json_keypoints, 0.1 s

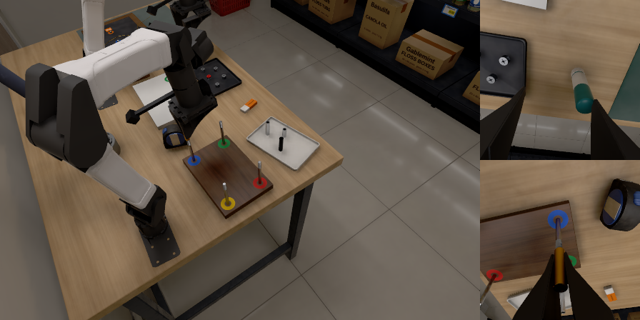R 223 -176 928, 11 2 -99, -12 99 1, 11. L 397 294 917, 4 0 -100, -4 100 0, 75. Camera 135 -702 1474, 24 56 -79, 88 -47 -6
{"right": {"points": [209.8, -177.8, 1047.4, 224.6, -191.0, 928.1, 221.0, -160.3, 928.2]}, "left": {"points": [392.1, 294.4, 1036.7, 394.5, 341.5, 916.5, 398.6, 246.6, 917.0]}}

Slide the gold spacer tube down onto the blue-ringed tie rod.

{"right": {"points": [212.0, -176.5, 1044.3, 224.3, -186.1, 924.9, 221.9, -165.4, 924.8]}}
